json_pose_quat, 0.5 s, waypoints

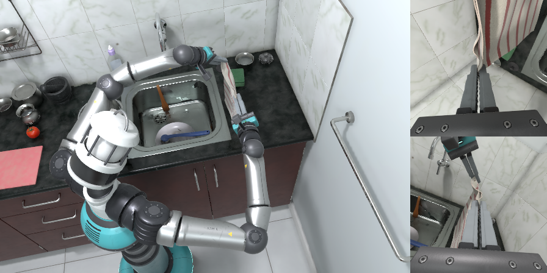R 546 -138 470, 71 70 -1, 66 -67 34, 2. L 672 5 479, 75 -17 -64, -49 49 -72, 3. Camera -148 -586 1394, 43 39 -81, 57 -81 -9
{"right": {"position": [0.546, -0.138, 0.470], "rotation": [0.151, -0.600, -0.378, -0.689], "gripper": 0.002}, "left": {"position": [0.672, 0.005, 0.479], "rotation": [0.323, -0.420, 0.801, -0.278], "gripper": 0.003}}

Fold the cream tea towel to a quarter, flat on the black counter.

{"right": {"position": [0.549, -0.142, 0.453], "rotation": [0.132, -0.585, -0.405, -0.690], "gripper": 0.000}, "left": {"position": [0.677, 0.002, 0.462], "rotation": [0.339, -0.424, 0.786, -0.296], "gripper": 0.000}}
